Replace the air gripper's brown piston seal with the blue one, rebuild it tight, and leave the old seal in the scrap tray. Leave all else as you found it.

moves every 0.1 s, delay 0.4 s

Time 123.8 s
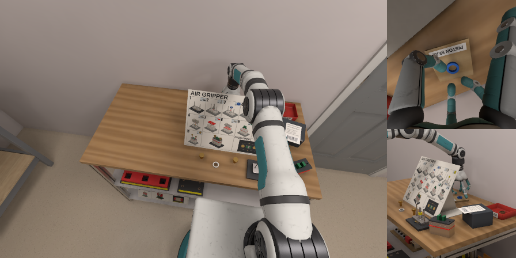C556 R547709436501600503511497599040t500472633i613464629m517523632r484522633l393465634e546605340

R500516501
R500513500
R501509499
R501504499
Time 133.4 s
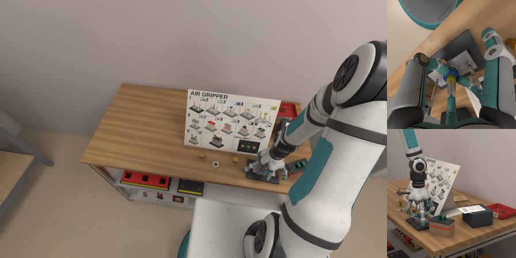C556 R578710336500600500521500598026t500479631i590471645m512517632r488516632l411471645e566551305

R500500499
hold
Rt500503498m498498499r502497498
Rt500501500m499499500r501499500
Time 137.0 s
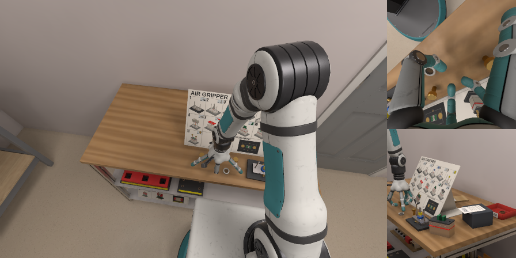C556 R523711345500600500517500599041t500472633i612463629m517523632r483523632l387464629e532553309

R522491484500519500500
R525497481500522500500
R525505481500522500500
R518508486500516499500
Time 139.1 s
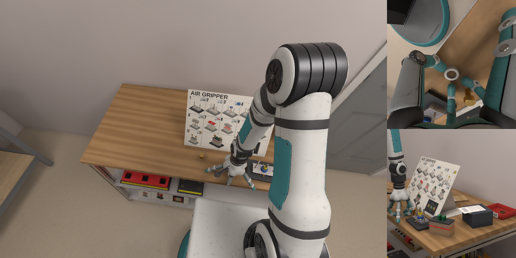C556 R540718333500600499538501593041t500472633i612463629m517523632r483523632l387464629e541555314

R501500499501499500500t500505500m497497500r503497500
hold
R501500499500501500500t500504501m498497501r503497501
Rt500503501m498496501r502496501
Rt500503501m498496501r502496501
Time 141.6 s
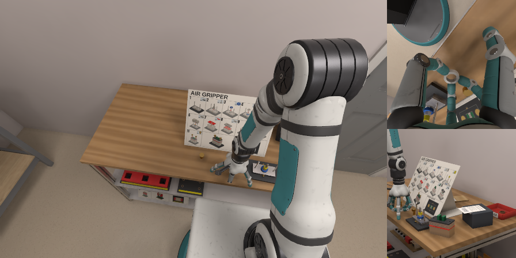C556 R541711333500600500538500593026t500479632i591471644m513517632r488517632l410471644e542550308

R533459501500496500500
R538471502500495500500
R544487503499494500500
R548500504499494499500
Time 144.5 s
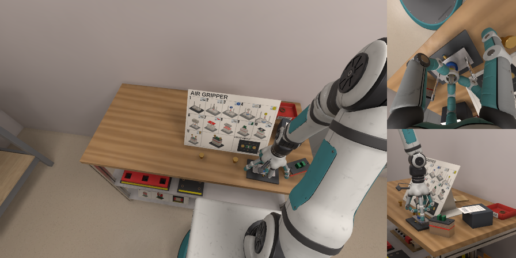C556 R578703335500600500521500598026t500479632i589471645m513517632r488517632l411471645e564546299

R500506499
R501506499
R500505499
R500505498
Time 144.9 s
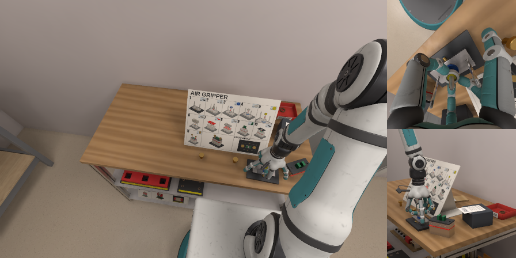C556 R578706335500600500521500598026t500479632i589471645m513517632r488517632l411471645e565548302

Rm497496497r502496499
hold
hold
R500500499500499500500t500503498m498497498r502497498
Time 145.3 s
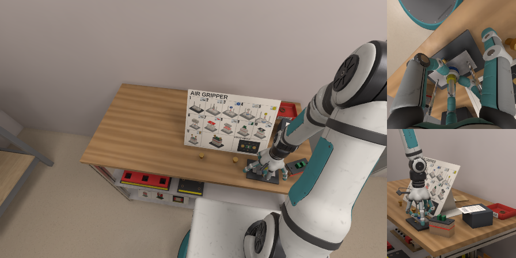C556 R578709335500600500521500598026t500479632i589471645m513517632r488517632l411471645e566550304

Rt500501499m499499499r501499499
Rt500499500m501500500r500501500
R500499498m501501500
R500493499t500499500r499501500
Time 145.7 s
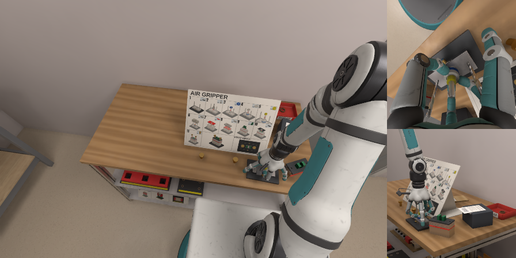C556 R578709335500600500521500598026t500479632i589471645m512517632r488517632l411471645e566550304

R500486499t500499500m501501500r499501500
R500477499t500497500m502502500r498502500
R501471499t500494500i508497496m503504500r497504500l492497496
R501468499i513496492r497504500l487496493
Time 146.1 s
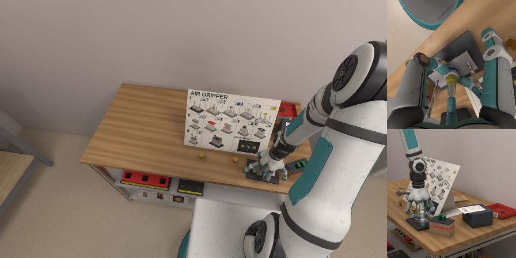C556 R578709335500600500520500598029t500478632i589471645m513518632r487518632l411471645e566550304

R501468499i513496492l487496492
R506471500500498501500i512496492l487496491
R513475500500496501500i512496491l489496492
R528481501500490500500i509497492
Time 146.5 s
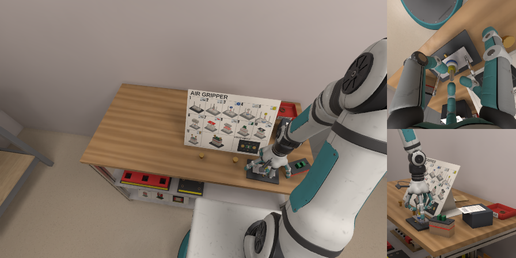C556 R578699335500600500520500598036t500474632i593470644m515521632r485521632l407470643e563545297

R543486502500485500500l495498495
R553494502500481500500i503499497
R557500502500480500500l498500498
R553506502500481499500l496499496
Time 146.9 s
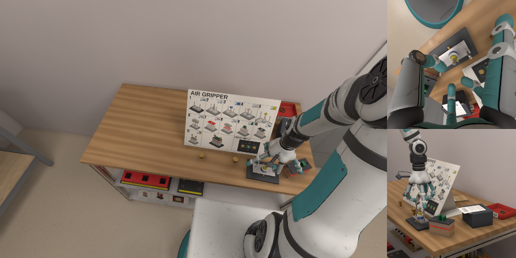C556 R582687336500600500516500599040t500472632i609465633m517522632r483523632l391464633e560539287

R545509502500484499500l496499496
R531508501500488499500
R518505500500493499500l496499496
R508502499500497499500l496499496
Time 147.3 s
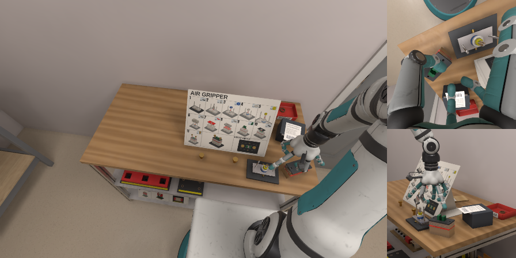C556 R604685337499600500488499599040t500472632i613463629m517522632r483523632l391464633e568541286

hold
hold
hold
hold
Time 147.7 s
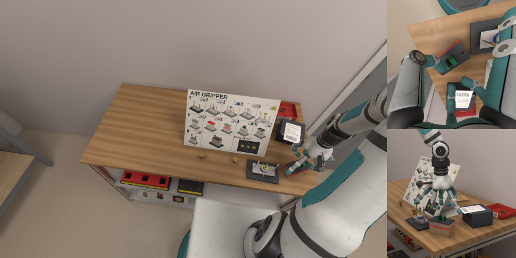C556 R616689338499600500473500596040t500472632i613463629m517522632r483523632l390465632e576545290

R499500499
hold
hold
R499499499
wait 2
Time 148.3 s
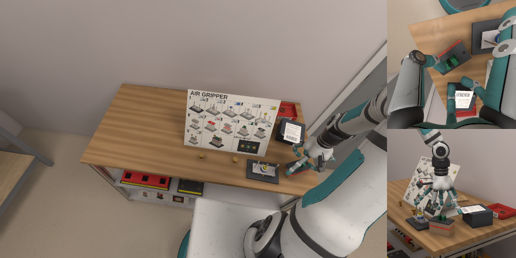C556 R616689338500600500473500596040t500472632i613463629m517522632r483523632l390465632e576546290

Rt500500501m500501501r500500501
Rt500493506m504506506r496506506
Rt500476514m516522515r485521515
Rt500455515m526536515r474536515
Rt500451509m531542508r469542508
Rm521529501r479529501
Rt500480497m513517497r487517497
hold
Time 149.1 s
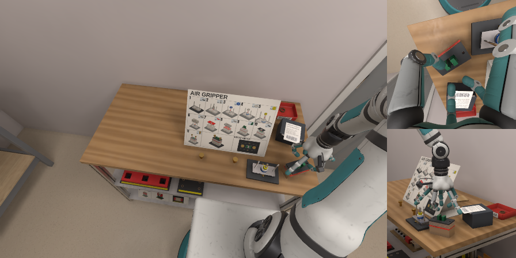C556 R616689338500600500473500596070t500457643i613463629m525535643r475535643l390465632e576545290

hold
hold
hold
R500503499t500508500m498498500r502498500l497499497
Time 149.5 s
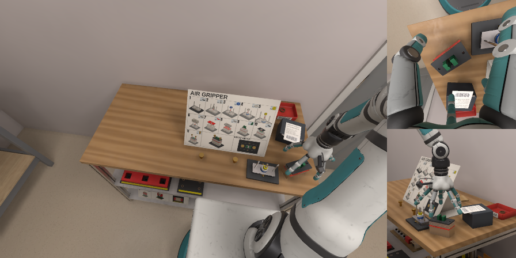C556 R616689338500600500473500596155t500415648i613463629m550570648r450569648l390465632e576545290

R500507498t500511500m496495500r504495500
R500513498500499500500t500512500m494493500r505493500
R499518498t500509500m494492500r506492500
R499522498500499500500t500507500m494492499r506492499
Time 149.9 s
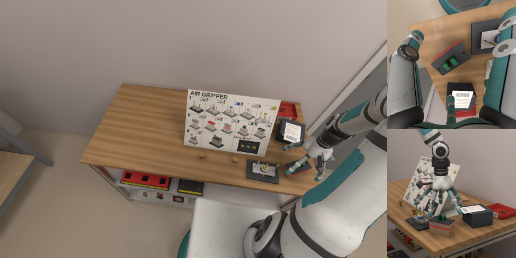C556 R616689338500600500473500596158t500410646i613463629m553572647r447572647l390465632e576545290

R500522499t500505500m494491500r506492500
R500520499t500504500m494491500r506492500
R500518499t500505500m494491500r506492500
R500516499t500506500m493491500r506491500
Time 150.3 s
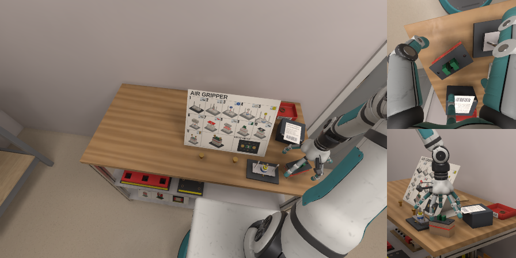C556 R616694337500600500472500596142t500423647i613463629m547565647r453565647l390465632e579548293

R500515499t500507500m493491500r506491500
R500514499t500507500m493491500r507491500
R499514499t500507500m497496500r506492500
R499511499t500508500m497496500r503496500
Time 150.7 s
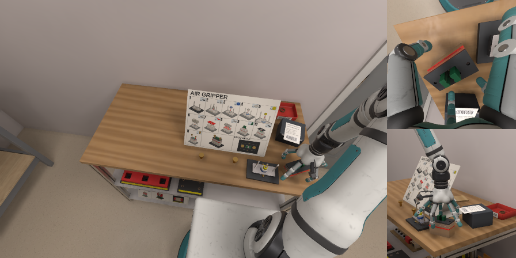C556 R616705337500600500471500596118t500431647i613463629m539553647r461554647l390465632e584554299

R500508499t500508500r502497500
R500504499t500499500m500499500r501499500
Rt500503499i498501502m497496499r503496499l498499498
Rt500502500i501500500m499499500r500499500l497499497
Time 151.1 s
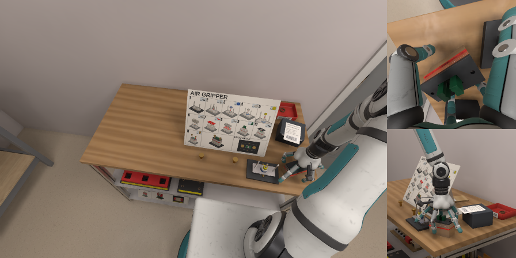C556 R616710337500600500471500596099t500438647i613463629m532545647r467545647l390464632e586557301

Rt500501500r501499500
Rt500506500i499500501m497496500r503495500l498499498
Rt500503500i499500500m498497500r502497500l497499497
R500499499500499500500t500505500m497496500r503496500
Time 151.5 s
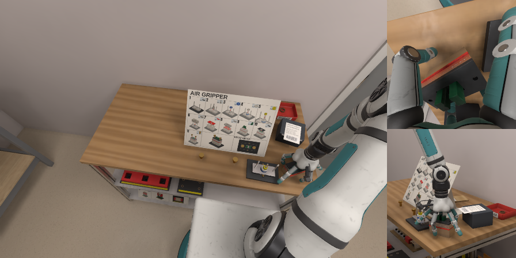C556 R616713337500600500471500596090t500444646i612464630m530542646r470541647l390464632e587559302

Rt500505500m497496500r503496500
R500499499500500500500t500505500m497496500r503496500
Rt500505500m497496500r503496500
Rt500505500m497496500r503496500
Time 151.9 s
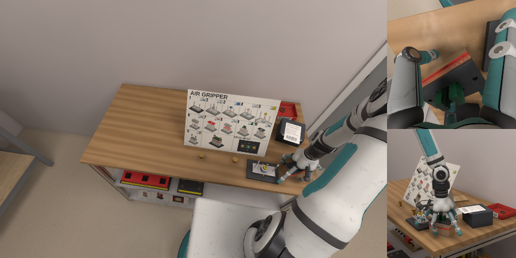C556 R616713337500600500471500596082t500449646i611464631m528539647r472538647l390464631e587559302

Rt500505500m497496500r503496500
Rt500505500m497496500r503496500
Rt500505500m497496500r503496500
Rt500505500m497496500r503496500
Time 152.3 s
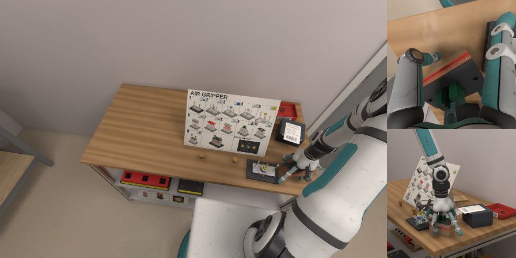C556 R616713337500600500471500596072t500454647i609465633m525535647r475534647l389464631e587559302

Rt500505500m497496500r503496500
Rt500505500m497496500r503496500
Rt500505500m497496500r500500499
Rt500505500m501500500
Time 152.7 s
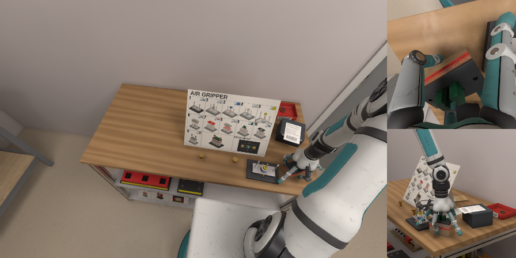C556 R616713337500600500471500596059t500461647i608465633m522530646r478529647l389464631e587559302

Rt500505498m497496498r504495498l498499498
Rt500516493i502499498m491486494r511485494l501500500
Rt500526486i499500501m484477488r516477488l504501503
Rt500529483i496501503m483475485r517475485l506502505
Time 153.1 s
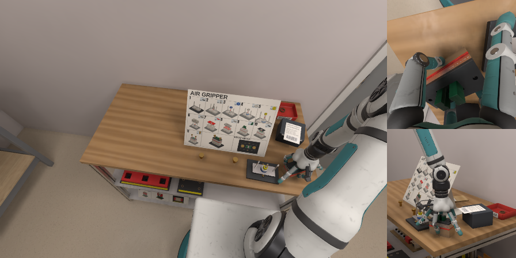C556 R616713337500600500471500596052t500466647i608465633m519528647r480528647l389464631e587559302

Rt500530483i495502504r515476486l505502504
Ri495502504m487476486r513476487l503501502
Ri494502504l502501501
Ri494502504
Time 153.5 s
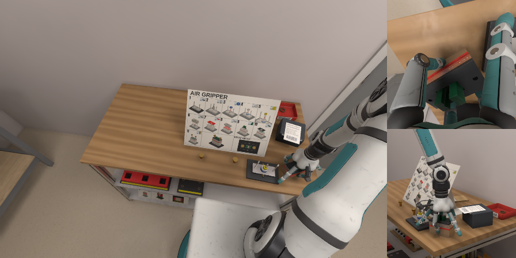C556 R616713337500600500471500596046t500468646i607465634m516526646r484526646l394465635e587559302

R500497499m488475486r512475486
R500495499i496501503m489475486l497499498
R500491499i496501502r511475487
R500488500
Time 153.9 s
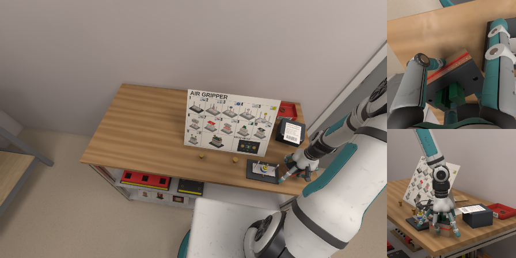C556 R616713337500600500471500596046t500469646i601467639m516526646r484526646l403468642e587559302

R499487500t500530483i501500499m489475486r510474487
R499486499i498501501
R500489499
hold
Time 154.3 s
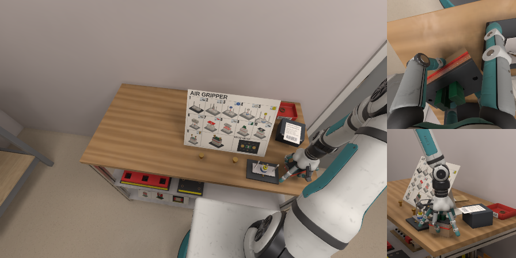C556 R616711337500600500471500596045t500468646i595469643m516526646r484526646l403469642e586558301

Ri497501501m491474486r510474486
hold
hold
R498493499500501500500i498501501r509473486
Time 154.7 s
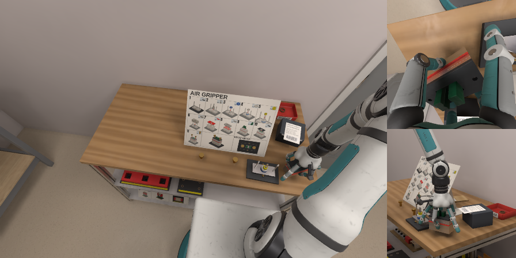C556 R616708337500600500471500596045t500468646i594470643m516526646r484525646l402468642e585556299

R496488499
R493479499500502500500
R491470499500504499500
R488461499500505499500m492474487r508474487
R485456499500505500500
